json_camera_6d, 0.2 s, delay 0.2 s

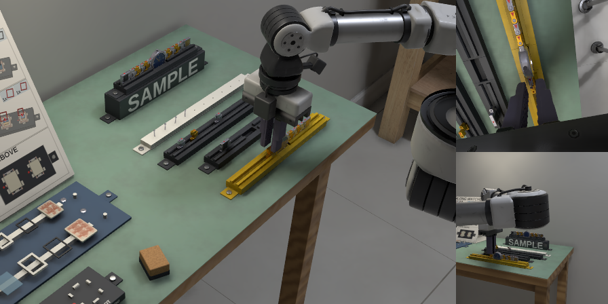R 76 -19 1337, -6 77 64, 78 44 -45, 12. Camera 1688, 7 -78 -63
{"arm": {"position": [0.076, -0.019, 1.337], "rotation": [0.624, -0.467, 0.627, 0.779, 0.437, -0.450], "gripper": 0.012}}

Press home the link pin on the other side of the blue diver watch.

{"arm": {"position": [0.071, -0.032, 1.332], "rotation": [0.624, -0.467, 0.627, 0.779, 0.437, -0.450], "gripper": 0.012}}
